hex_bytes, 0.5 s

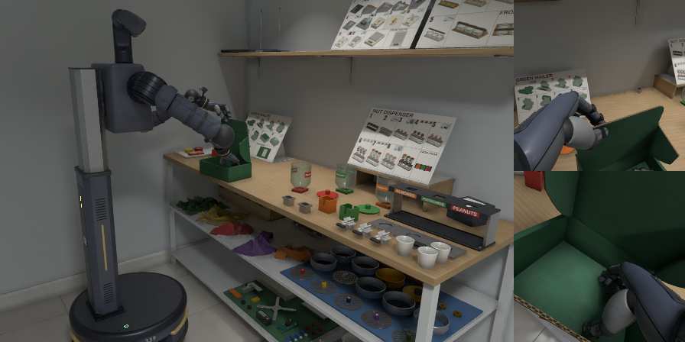R -145 554 1985, -14 99 9, 66 2 75, 77, tips 15 2 124, 21 93 125, 4 94 125, -13 92 121, -28 94 108. L -149 290 2093, 54 80 -28, -70 25 -67, 0, tips 16 -40 124, 20 -52 124, 8 -51 126, -13 -50 121, -28 -49 110. Base. Camera 1354, 1 26 97, 100 -2 0

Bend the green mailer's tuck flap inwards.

8008008008008008002548008008008008008008067E28038008008008008008007AF7BA86ABA57F6A7EFFF8008008007FE8127FD80580C7FD800800800800800800800800800
